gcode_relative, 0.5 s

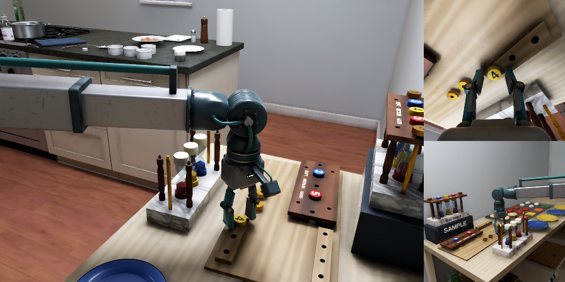R 748 342 36, 0 0 -100, -59 -81 0, 42. Base. Camera 936 -220 488, -37 82 -43, 91 42 1

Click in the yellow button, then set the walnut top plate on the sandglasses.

G91 G1 X-0.4 Y-0.4 Z0.2 A0.0 B0.0 C0.0 S15.3
